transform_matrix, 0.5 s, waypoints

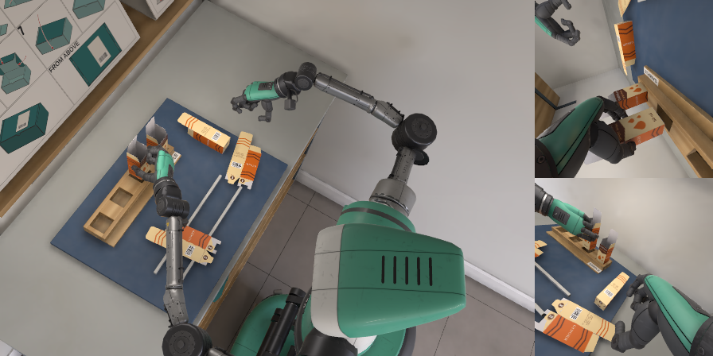R 489 -432 1012, 2 24 -97, 98 18 7, 31, tips 15 16 107, 16 79 108, 6 44 74, -10 40 66, -21 39 60. L 687 -170 987, 91 -7 -42, 9 100 1, 37, tips 16 -21 124, 23 -73 126, 6 -73 125, -10 -43 56, -22 -42 51. Base. Camera 274 420 2336, 6 -47 -88, -90 -41 16
right matrix: -0.187 0.982 0.023 0.489 0.955 0.177 0.237 -0.432 0.228 0.066 -0.971 1.012; gripper: 0.031; thumb: 0.015 0.016 0.107; index: 0.016 0.079 0.108; middle: 0.006 0.044 0.074; ring: -0.010 0.040 0.066; little: -0.021 0.039 0.060
left matrix: -0.414 0.085 0.906 0.687 0.043 0.996 -0.074 -0.170 -0.909 0.008 -0.416 0.987; gripper: 0.037; thumb: 0.016 -0.021 0.124; index: 0.023 -0.073 0.126; middle: 0.006 -0.073 0.125; ring: -0.010 -0.043 0.056; little: -0.022 -0.042 0.051
base: 0.000 0.000 0.000

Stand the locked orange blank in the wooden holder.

right matrix: -0.187 0.982 0.023 0.489 0.955 0.177 0.236 -0.433 0.228 0.067 -0.971 1.012; gripper: 0.030; thumb: 0.015 0.015 0.107; index: 0.016 0.078 0.107; middle: 0.006 0.044 0.075; ring: -0.010 0.040 0.067
left matrix: -0.406 0.090 0.910 0.687 0.047 0.996 -0.077 -0.170 -0.913 0.012 -0.408 0.963; gripper: 0.022; thumb: 0.016 -0.036 0.121; index: 0.023 -0.065 0.124; middle: 0.006 -0.066 0.123; ring: -0.011 -0.043 0.056
